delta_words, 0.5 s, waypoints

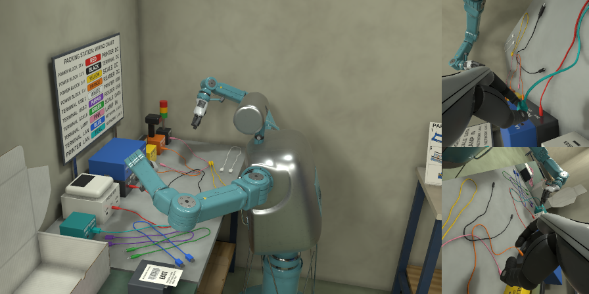R -89 777 2026, -25 97 5, -20 0 -98, 12, tips 18 28 106, 17 66 108, 6 43 74. L -281 821 1574, -51 71 49, -68 2 -73, 4, tips 15 -33 125, 15 -59 127, 7 -45 63. Base. Camera 974, 2 40 92, 100 -4 0

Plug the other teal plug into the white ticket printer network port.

R right 1 near 1 tipaway 0t500500500i500500500m500500499 L left 51 down 57 near 67 ccw 22 close 4t501483495i503519493m500500500 B500501500
